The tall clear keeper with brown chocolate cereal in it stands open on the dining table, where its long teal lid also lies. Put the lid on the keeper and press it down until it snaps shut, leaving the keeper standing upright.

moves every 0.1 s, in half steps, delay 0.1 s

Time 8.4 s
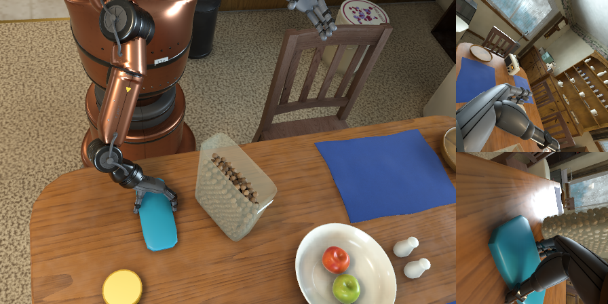C555 R490743368512590458596500526081t512489603i517591604m503587605r490586602e469652434 L560611410499497400408462502081t513510603i518411604m503411605r489410602e531559515

Rt501505502i501497501m500501500r500498500
Rt500510503i500495502m500501500
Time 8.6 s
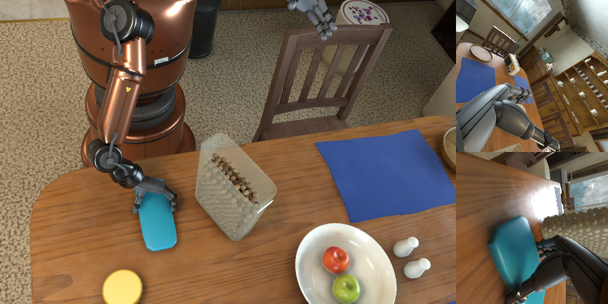C555 R490744368512590458596500526081t512488603i517591604m503585605r490583602e468652434 L560611410499497400408462502081t513510603i518411604m503411605r489410602e531559515

Rt500514503i500492502m500499500
R500500500t500512503i500492503m500496501r500497500
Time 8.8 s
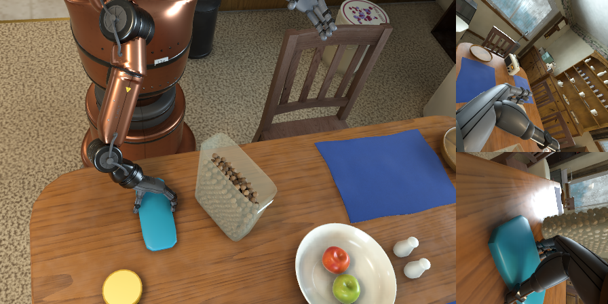C555 R490743368512590458596500526081t512491604i517590604m503587605r490584602e468652434 L560611410499497400408462502081t513510603i518411604m503411605r489410602e531559515

R499486498
R497466497m500495500r500496501e515472506
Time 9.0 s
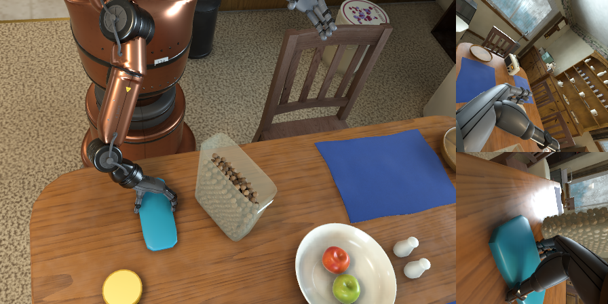C555 R490743368511590458596500526081t512492604i517589604m503587606r489583602e469650434 L560611410499497400408462502081t513510603i518411604m503411605r489410602e531559515

R494442492r500500501e518458506
R488426489t500512503m500496500r500501500
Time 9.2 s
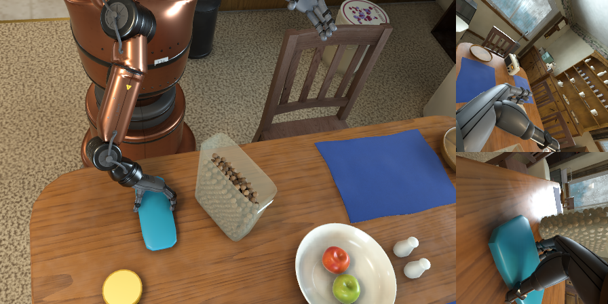C555 R489738367511590458596500526081t512491604i517589604m503586606r489581602e471647435 L560611410499497400408462502081t513510603i518411604m503411605r489410602e531559515

R482416481500498500500
R478410474500496500500
